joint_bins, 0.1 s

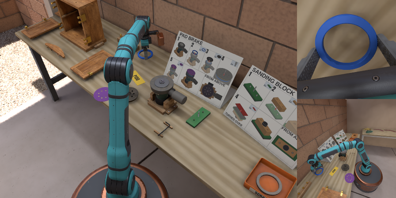R joints -27 21 81 0 78 74, 778 360 64, 0 0 -100, 74 68 0, 102. Base. Camera -327 -559 1084, 54 45 -71, 60 -80 -5

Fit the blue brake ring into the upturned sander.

130 121 133 129 129 113 214 128 128 128
